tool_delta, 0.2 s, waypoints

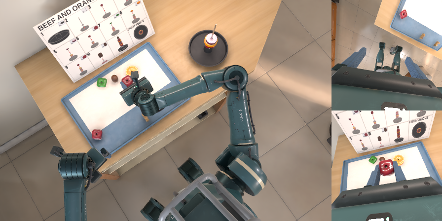R -144 1175 389, -42 66 62, 82 0 57, 34. L -219 987 45, 0 100 0, 69 0 73, 110. Base. Camera 2153, 0 97 23, 100 0 0

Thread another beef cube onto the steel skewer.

R518548479493500505496 L500500500 B500500500
